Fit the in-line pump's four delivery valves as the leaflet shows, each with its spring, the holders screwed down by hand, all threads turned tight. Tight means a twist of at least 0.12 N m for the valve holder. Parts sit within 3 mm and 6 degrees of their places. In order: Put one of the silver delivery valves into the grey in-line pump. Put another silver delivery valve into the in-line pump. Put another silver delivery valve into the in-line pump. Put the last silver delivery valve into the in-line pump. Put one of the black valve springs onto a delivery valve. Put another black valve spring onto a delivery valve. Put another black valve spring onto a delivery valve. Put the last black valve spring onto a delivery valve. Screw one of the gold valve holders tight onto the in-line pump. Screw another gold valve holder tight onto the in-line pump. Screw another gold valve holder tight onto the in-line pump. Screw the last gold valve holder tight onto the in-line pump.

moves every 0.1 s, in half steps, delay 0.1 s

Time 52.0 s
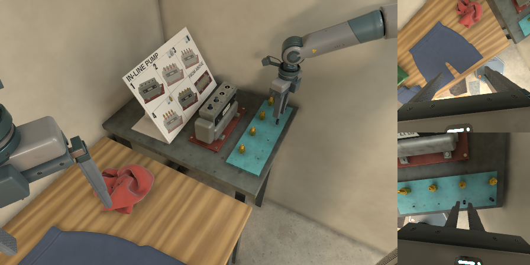C547 R568677434500600500571500571024e641572409 L443593292500600500587500550128e446525206

R504540499
R502524499
R502514499
hold
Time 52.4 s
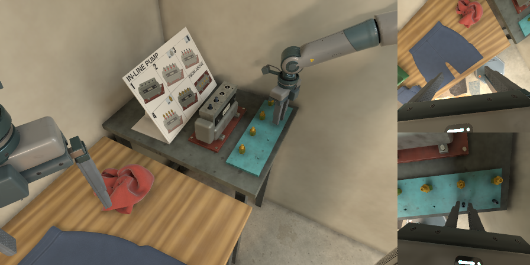C547 R568682434500600500571500571024e640575409 L442593292500600500587500550128e446525206

R502502499
hold
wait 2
R502498499500502500500
R502498499500502500476
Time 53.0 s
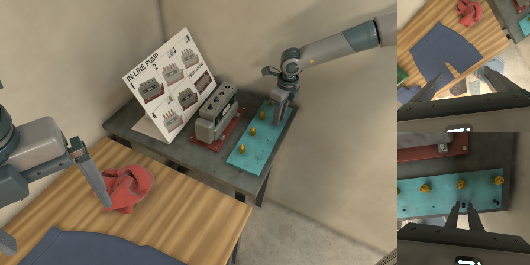C547 R568683434500600500571500571024e640576409 L442593292500600500587500550128e446525206

hold
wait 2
R502496499
R502480499
R500460500
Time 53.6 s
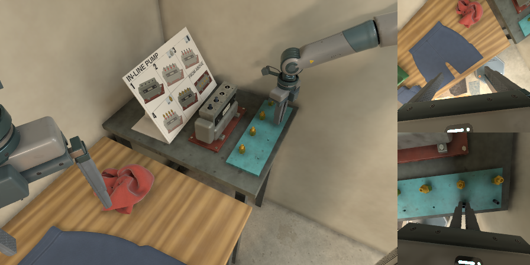C547 R568683434500600500571500570010e640575409 L442593292500600500587500550128e446525206

R486428501
R465406504
R438396507500502500500
R416396511500504500500e422454496
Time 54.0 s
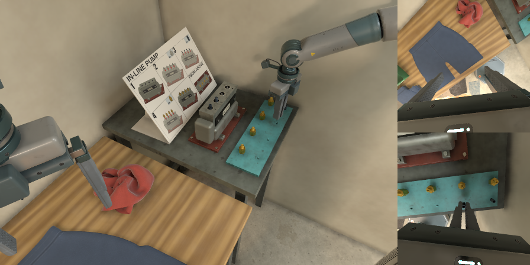C547 R565672435500600500571500570010e638569409 L443593292500600500587500550128e446525206

R395406514
R384414515500504500500
R376422515500504500500
R375426517500504500500
